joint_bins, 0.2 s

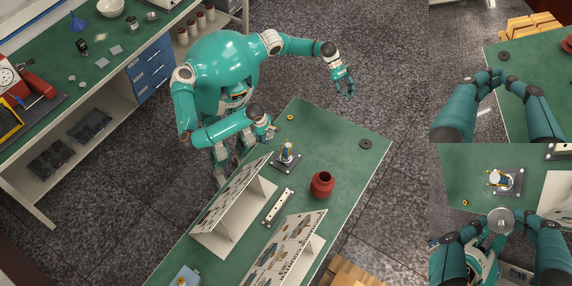R joints 96 44 -41 100 -82 100 -45, 458 -16 226, -8 34 -94, 52 -79 -33, 42, tips 0 -30 145, 12 28 146, -12 30 146. L joints 11 58 40 138 55 -92 118, 433 442 191, 74 10 -67, 10 -99 -3, 0, tips 0 6 145, 12 -4 146, -12 -4 146. Torso joints 424. Base. Camera 1240 -557 1531, -54 20 -82, 45 89 -8

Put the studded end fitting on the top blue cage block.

155 107 101 101 116 131 113 55 128 128 128 128 128 128 128 128 128 128 128 128 128 128 128 128 0 128 128 128 128 128 128 128 128 128 128 128 128 128
